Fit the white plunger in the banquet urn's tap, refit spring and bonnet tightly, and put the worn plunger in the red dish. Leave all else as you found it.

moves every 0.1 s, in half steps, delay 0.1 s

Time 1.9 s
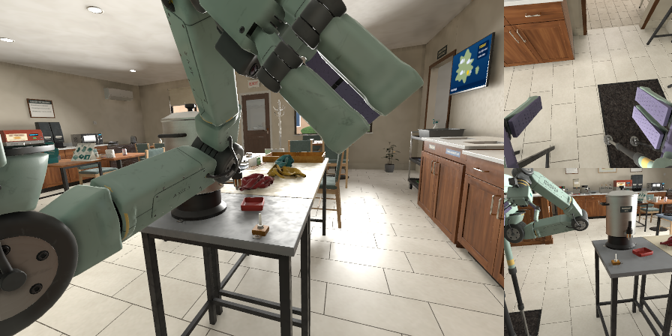C510 R523499293561573470453502412120e480515378

hold
B505498500
B516492500
B530484500
B541479500
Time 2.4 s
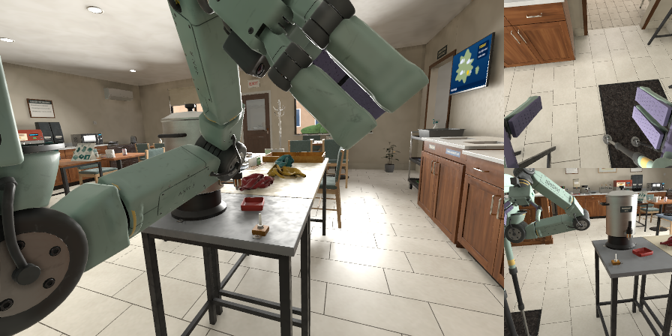C510 R526499295561573470453503412120e482515380

B545477500
B542479500
B532483500
B518491499
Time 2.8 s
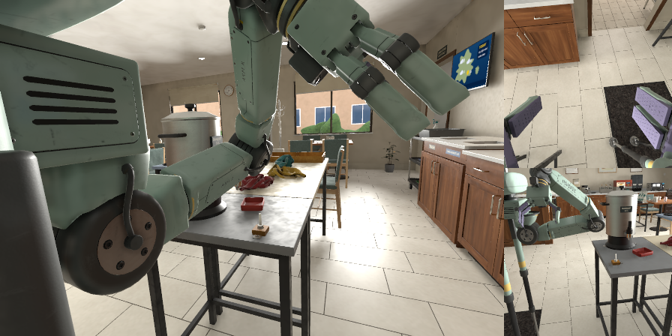C510 R543500308561573470453502412120e498515392

hold
hold
hold
hold
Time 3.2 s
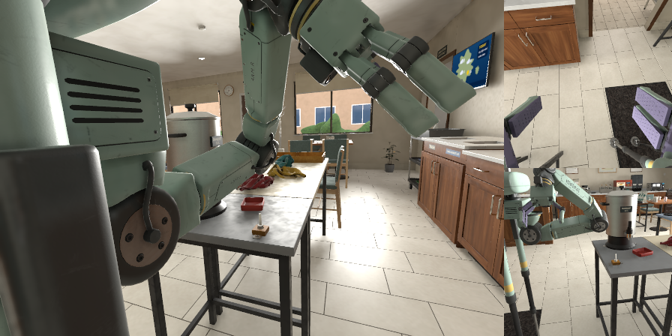C510 R544499310561573470453502412120e502515395

hold
hold
R517498511498492492500e475498513
R539494526496484484500e452492521
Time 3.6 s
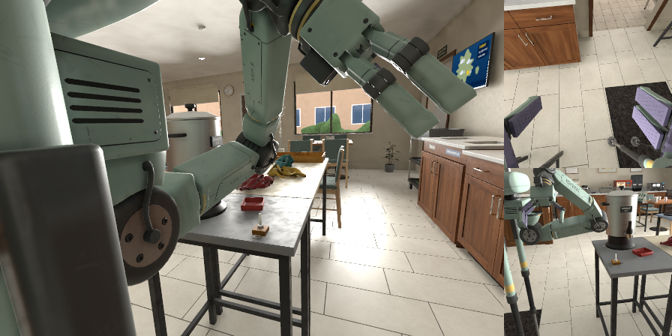C510 R545499310561573470453502412120e502515395

R558488544496476475500e455506522
R572484557496474468500e467526518
R582482567496474463500e469542519
R581480574499476460500e471554518
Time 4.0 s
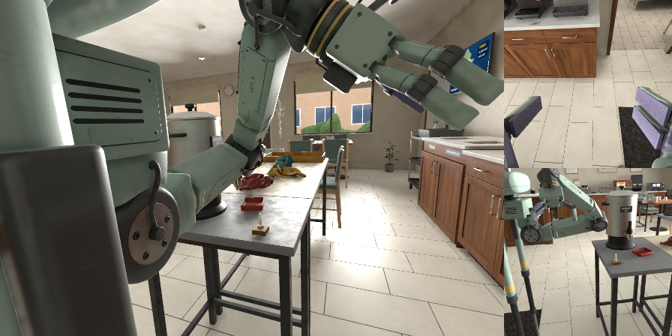C510 R558497320578559480470507405120e494517400

R574480578503482460500
R570480583505486459500
R565482590508490459500
R553484594512494459500
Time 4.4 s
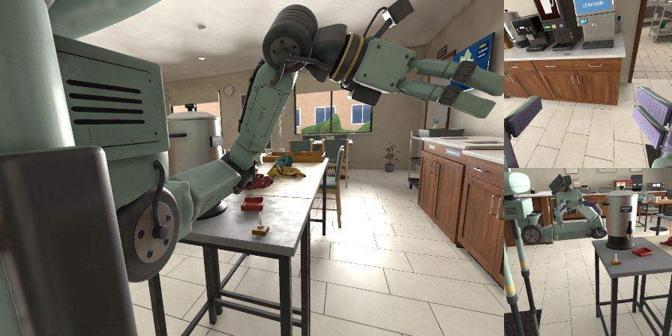C510 R574493337593535491485515402120e488529403

R542486598516498462500
R532490601519502464500
R517494595521506471500e426562501
R506496583520508478500e402516512
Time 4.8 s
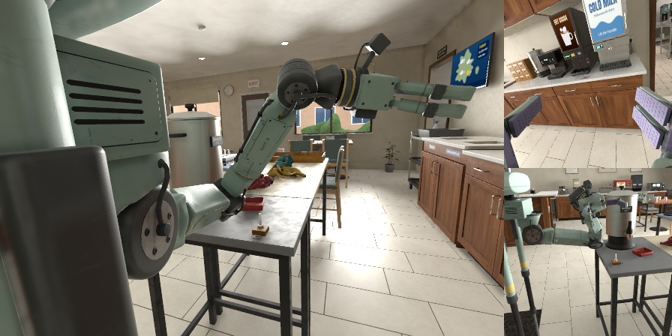C510 R582490357599511494491530405120e479548403

R500496571520508482500e365442523
R496498559518508488500e345380520
R490502553515508494500
R488504545513508495500e367320476
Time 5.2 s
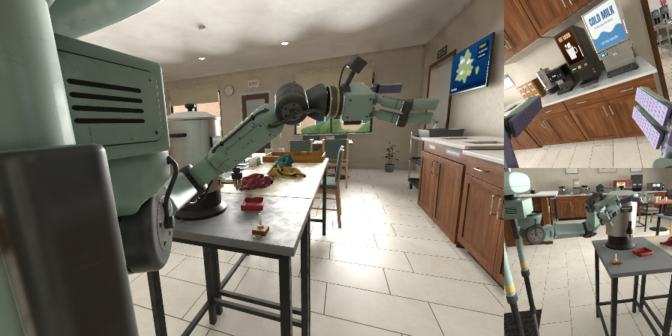C510 R582490371599501489490544411120e452538407

R489506547513506495500e394304451
R490506544512506498500
R487504539512506501500e462312416
R484502538512504501500e484360424
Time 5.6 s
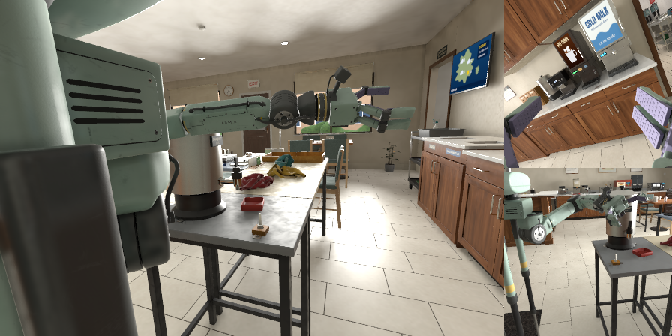C510 R580491381599500484487553416120e430499398

R484504534512506501500e496420450
R487506534512506501500e499462473
R489506533514506501460e499486489
R476510549521508505460e494496494
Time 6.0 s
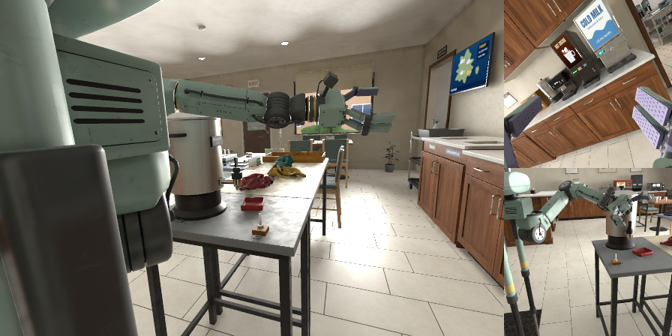C510 R577492388598502480483560422120e428479387

R462516568526510511460e488498495
R450524579531512515460e488500495
R443528581534514520460e494500497
R439530581533514528460e496500497
